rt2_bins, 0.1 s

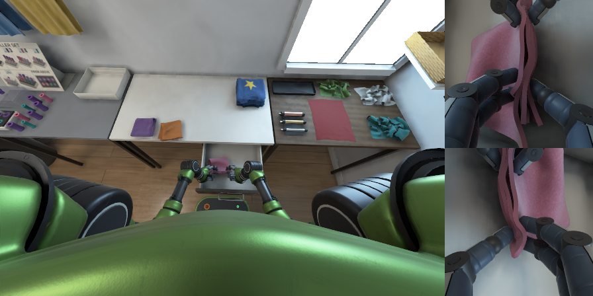R 349 -42 697, 44 51 -74, 86 -2 50, 3, tips 0 -13 146, 12 8 147, -12 5 146. L 349 49 696, 41 -54 -73, -86 2 -51, 5, tips 0 15 146, 12 -7 147, -12 -7 147. Base. Head 0 66. Camera 91 0 1640, 41 0 -91, 0 -100 0

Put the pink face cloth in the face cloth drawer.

0 127 128 128 128 128 128 255 128 128 128 128 128 128 128 128 128 128 128 127 128 128 128 255 128 128 128 128 128 128 128 128 128 128 128 128 128 128
